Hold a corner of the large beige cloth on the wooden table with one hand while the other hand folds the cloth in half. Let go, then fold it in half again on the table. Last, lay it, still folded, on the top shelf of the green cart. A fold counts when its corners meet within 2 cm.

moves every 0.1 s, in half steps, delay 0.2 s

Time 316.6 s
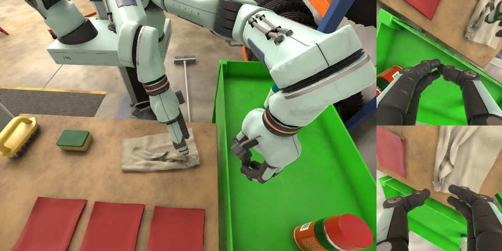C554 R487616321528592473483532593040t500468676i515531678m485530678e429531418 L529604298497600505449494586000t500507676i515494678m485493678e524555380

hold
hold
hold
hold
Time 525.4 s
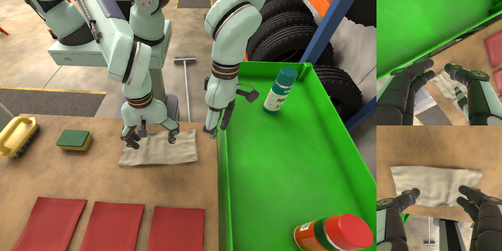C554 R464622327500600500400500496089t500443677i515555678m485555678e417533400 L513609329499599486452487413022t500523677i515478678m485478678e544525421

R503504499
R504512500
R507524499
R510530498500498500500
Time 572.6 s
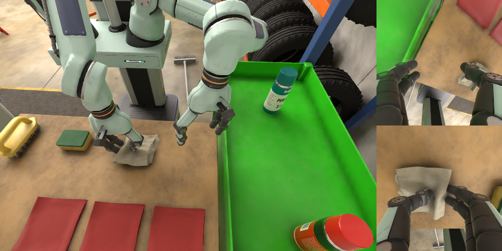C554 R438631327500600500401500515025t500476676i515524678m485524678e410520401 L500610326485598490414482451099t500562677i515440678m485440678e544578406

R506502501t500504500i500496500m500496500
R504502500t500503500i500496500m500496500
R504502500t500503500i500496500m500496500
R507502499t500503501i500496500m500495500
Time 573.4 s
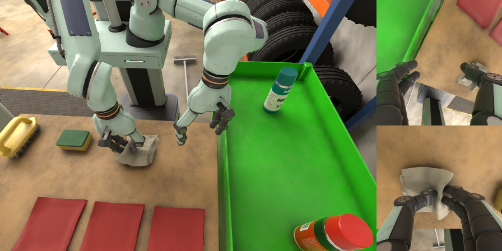C554 R441631326500600500401500515006t500486676i515515678m485514678e411522401 L500610326485598490414482451099t500562677i515440678m485440678e544578406

Rt500504500i500495500m500494500
Rt500504500i500494499m500494499
Rt500499500i500494499m500493499
Ri500493499m500497499
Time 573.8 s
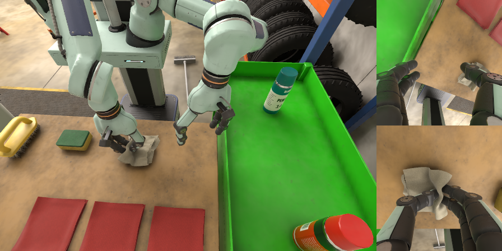C554 R442631326500600500401500515000t500489677i515512679m485512679e412522400 L500610326485598490414482451099t500562677i515440678m485440678e544578406

Ri500493499
Rt500501500i500496499m500497499
Rt500509496i500493496m500491496
Rt500520490i500485492m500483492
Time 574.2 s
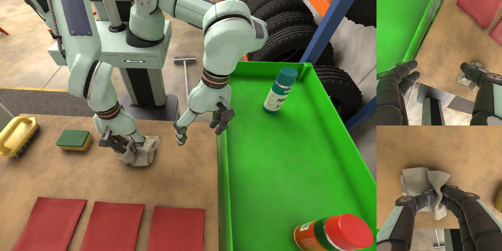C554 R441631326500600499401500515000t500487677i515508679m485510679e412522400 L500610326485598490414482451099t500562677i515440678m485440678e544578406

R502500501t500529484i500478488m500476488
R502492501
R507478499
R512462497
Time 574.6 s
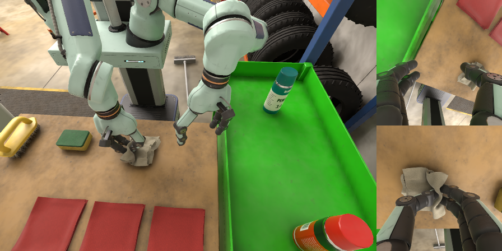C554 R442631326500600500401500515000t500489676i515507678m485507678e412522400 L500610325485598490414482451099t500562677i515440678m485440678e544578406

R515452496
R515450496
R515450496500496500500 L500500500
R513454495497492501500
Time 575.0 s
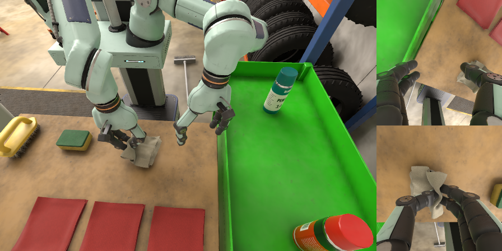C554 R444624326500600500401500515000t500489676i515507678m485507678e411521401 L500610325485598490414482451099t500562677i515440678m485440678e544578406

R512462492495484502500
R508468491492476503500
R508472491490470502500
R507474490488468502500
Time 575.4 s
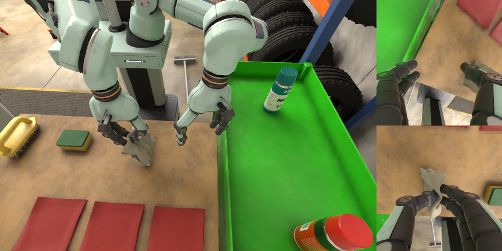C554 R447614324499600497400499506000t500489676i515507678m485507678e411518403 L501610325485598490414482451099t500562677i515440678m485440678e544578406

R507476490488466503500
R507474490488466503500
R507474490488468503500
R505474489488468503500
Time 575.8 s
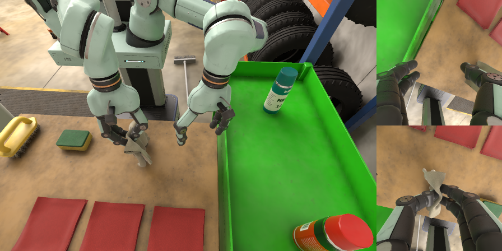C554 R449608322499599488402497482000t500489676i515507678m485507678e410514405 L501610325485598490414482451099t500562677i515440678m485440678e544578406

R505474489488466503500
R505476489489466504500
R505480489489468506500
R504486491490468509500
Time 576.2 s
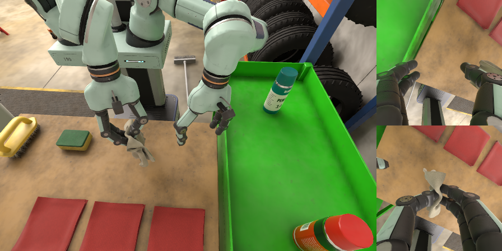C554 R450603319500598479409492459000t500489676i515507678m485507678e409509408 L501610325485598490414482451099t500562677i515440678m485440678e544578406

R503492493489468511500
R499494491490470513500
R499496493490470513500
R499498491490470513500
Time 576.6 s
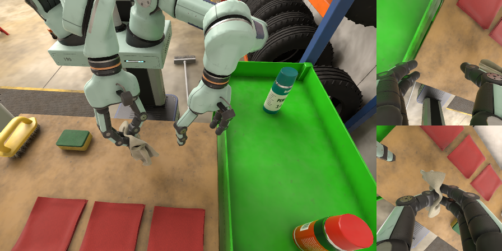C554 R451600317500596472422482440000t500489676i515507678m485507678e408507410 L501610325485598490414482451099t500562677i515440678m485440678e544578406

R499500493489470515500
R501500494491470516500
R501498494491468516500
R499498493489468515500
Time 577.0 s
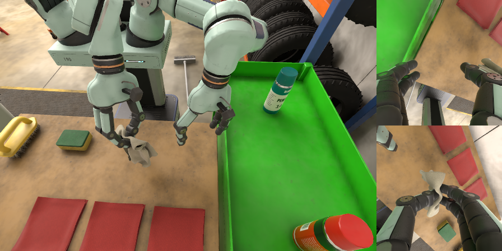C554 R450600315497594466437472428000t500489676i515507678m485507678e409506411 L500610325485598490414482451099t500562677i515440678m485440678e544578406

R499498493489470515500
R499498493489470515500
R499500493492470514500
R499500493492470514500
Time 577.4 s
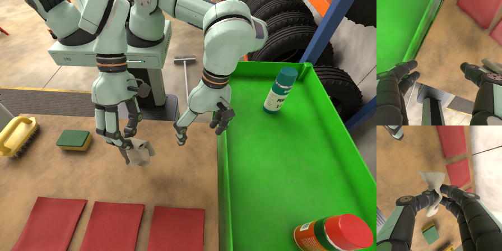C554 R450599313495590457461459418000t500489676i515507678m485507678e410505413 L501610326485598490414482451099t500562677i515440678m485440678e544578406

R499498493490470513500
R501498494490472513500
R498498495493476512500
R498500495494484508500
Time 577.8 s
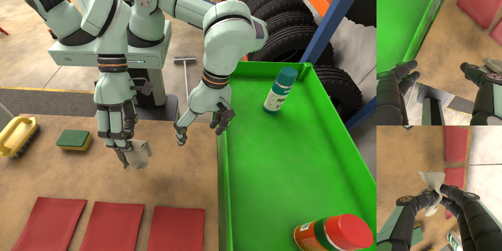C554 R450599312496587451482451415000t500489676i515507678m485507678e410503415 L501610325485598490414482451099t500562677i515440678m485440678e544578406

R499500497496490505500
hold
R500498500
hold
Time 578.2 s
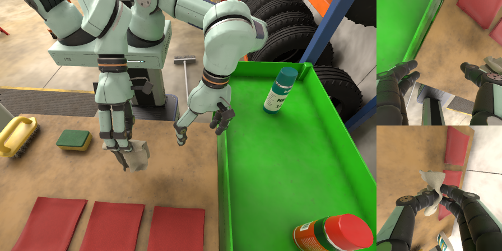C554 R450599311498585447497447415000t500490676i515507678m485507678e410502416 L501610325485598490414482451099t500562677i515440678m485440678e544578406

hold
hold
hold
hold
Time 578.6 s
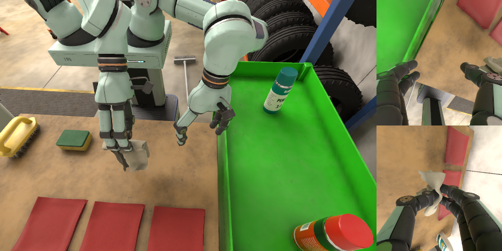C554 R450599311498585447497447416000t500490676i515507678m485507678e410502416 L501610325485598490414482451099t500562677i515440678m485440678e544578406

hold
hold
hold
hold
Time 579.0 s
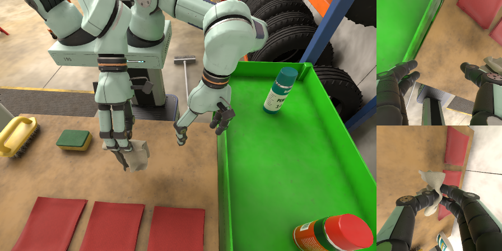C554 R450599310498585447497447416000t500490676i515507678m485507678e410502416 L501610325485598490414482451099t500562677i515440678m485440678e544578406

hold
hold
hold
hold
